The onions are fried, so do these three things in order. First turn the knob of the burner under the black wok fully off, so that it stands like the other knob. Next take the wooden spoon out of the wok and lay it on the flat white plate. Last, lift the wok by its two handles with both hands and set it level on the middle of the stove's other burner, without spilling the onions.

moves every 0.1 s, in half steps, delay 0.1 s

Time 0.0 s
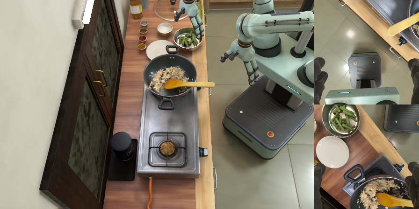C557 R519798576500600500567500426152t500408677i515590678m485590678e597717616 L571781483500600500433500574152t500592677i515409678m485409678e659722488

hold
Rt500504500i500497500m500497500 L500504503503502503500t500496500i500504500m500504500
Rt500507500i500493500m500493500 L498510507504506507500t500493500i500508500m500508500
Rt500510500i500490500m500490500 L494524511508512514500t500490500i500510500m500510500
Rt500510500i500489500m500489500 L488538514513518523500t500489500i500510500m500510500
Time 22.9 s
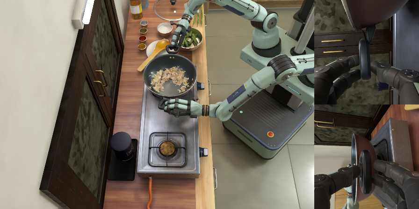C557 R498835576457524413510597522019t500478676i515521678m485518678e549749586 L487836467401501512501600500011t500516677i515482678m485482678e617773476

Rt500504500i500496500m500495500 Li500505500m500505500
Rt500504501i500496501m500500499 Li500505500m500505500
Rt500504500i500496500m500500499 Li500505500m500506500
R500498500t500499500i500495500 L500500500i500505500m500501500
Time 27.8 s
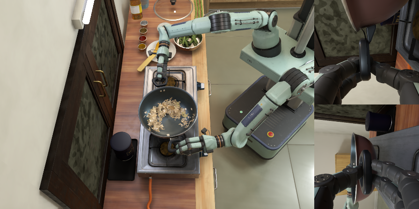C557 R475827506488525404503597524008t500485676i515515678m485515678e555766541 L499828399402502479502600500000t500515676i515503672m485491678e627775457

R470496400499490501500 L520498413500488500500
R470496403499490501500e494554473 L520498416500488500500
R474500410499490501500e489556480 L518500423500488500500
R476502418497492500500e486554488 L515502431499490501500
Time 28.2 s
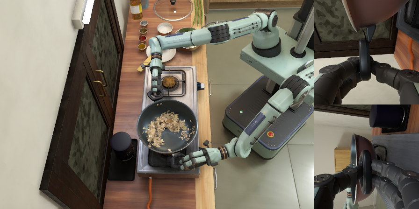C557 R469828485497525403501597525008t500485676i515515678m485515678e553778536 L503828380405502470502600501000t500515676i515503672m485491678e628782451

R480506434497494500500i500479490 L512508445499492501500
R483512450499496501500 L510512458500494500500
R490516468499498501500 L508516473500496500500
R495518483 L506518486
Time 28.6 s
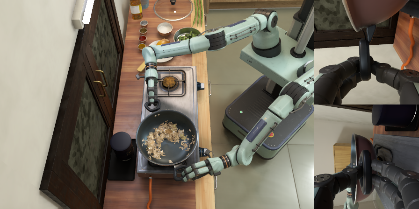C557 R466831473501525403500597525007t500485676i515515678m485515678e550787536 L505831371406502466502600501000t500515676i515503672m485491678e629789448

R496516493 L503520494
R497516500 L501516499
R500512503 L501510501
R500508503 L501506501
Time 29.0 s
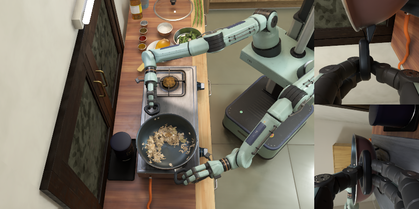C557 R465835472501524403500597524007t500485676i515515678m485515678e549789536 L505835370406502465502600501000t500515676i515503672m485491678e628792447

hold
R500500503 L501502501
hold
L501500501499500499500
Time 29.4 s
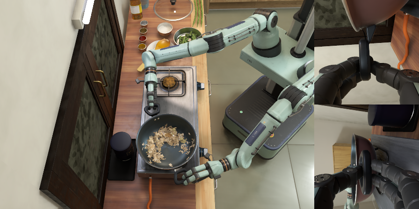C557 R465836472501524403500597524007t500485676i515515678m485515678e549790536 L505836370406501465501600501000t500515675i515503672m485490678e628793447

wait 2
R501500501
hold
R501502501t500511496i500489496m500490497 L501502499500500500500t500481490i500502499m500515492
R499504501t500501500i500499500m500499500 L503504500t500497497i500486504m500499498
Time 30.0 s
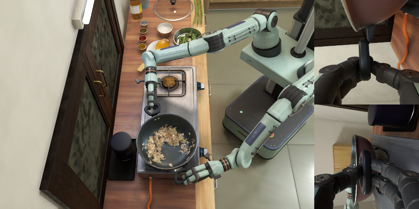C557 R465836472501524403500597524007t500485676i515515678m485515678e549790536 L505836370406502465502600500000t500514675i515503672m485490678e628793447

R499504501t500499500i500501500m500501500 Lt500516500i500468506m500481500
L500502500t500521502i500471506
Rt500500499i500501500m500501500 Lt500524503i500471506m500480500
Ri500501500m500502500 Lt500513502i500474503m500485500
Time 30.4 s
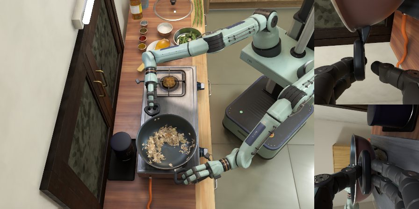C557 R465836472501524403500597524012t500481677i515516678m485516678e549790536 L505837370406502465502600500030t500529676i515479677m485474678e628793447

Rt500498499i500505500m500506500 Lt500505500i500487501m500491500
Rt500492499i500509500m500509500 Li500494500m500497500
R501500504t500487499i500512500m500511500 L503498503m500501500
R500496511t500485500i500513500m500512500 L510498505i500502500
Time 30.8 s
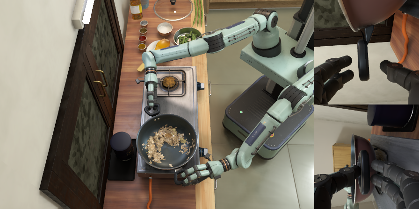C557 R465836473500524403500597524023t500476676i515521678m485522678e549790536 L505837370406502465502600500051t500537677i515463678m485463678e628793447

R501492524500498500500i500512500m500512500 L522498509
R501488540e497492508 L538498514i500501500
R499482555 L552494520
R497476568 L566490526e525428501
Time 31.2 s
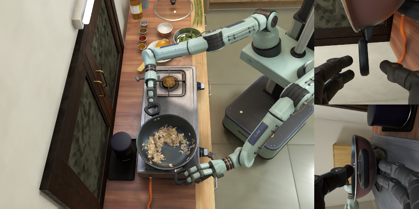C557 R465835479501524403500597524048t500463676i515534678m485534678e548788538 L511836372406502465502600500050t500537676i515464678m485464678e631784447

R497470576500500500500 L573488528e530426503
R499470578 L574486530e533432500
R499472564 L563490524
R500480544 L545490516
